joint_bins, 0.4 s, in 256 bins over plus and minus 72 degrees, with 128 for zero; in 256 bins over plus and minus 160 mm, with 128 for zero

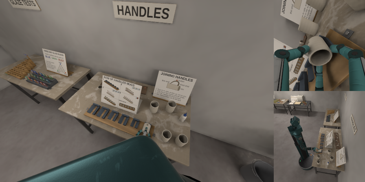R joints -97 -5 44 -134 -85 -25, 223 323 53, 62 73 -31, -26 -18 -95, 57, tips 0 -36 152, 33 19 152, -31 18 152. Torso joints 811. Base. Head 70 48. Camera 57 74 884, 23 63 -74, 94 -34 0

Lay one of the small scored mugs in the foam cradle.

128 129 125 128 127 129 72 128 128 128 128 127 128 129 128 128 128 128 128 128 128 128
